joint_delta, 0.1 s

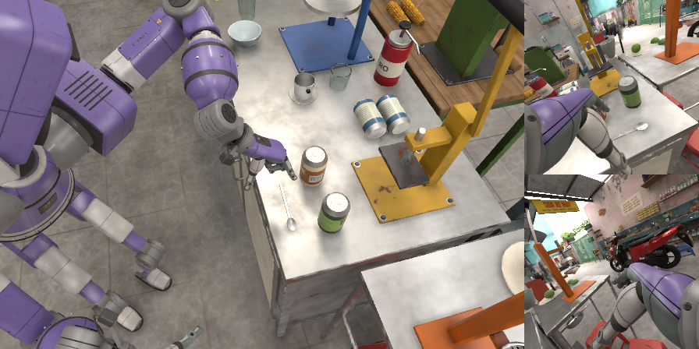R joints 55 6 -5 127 18 -76 61, 584 -85 966, 47 73 -50, 88 -46 14, 96, tips 15 -12 123, 21 106 124, 4 106 125, -13 107 122. L joints 7 114 28 131 66 -72 111, 484 308 945, 15 -15 -98, -71 -71 0, 70, tips 16 12 123, 15 -103 125, 7 -44 74, -10 -40 66. Torso joints 319. Camera 703 -108 1694, -28 47 -84, 86 51 0

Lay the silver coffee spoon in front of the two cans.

done
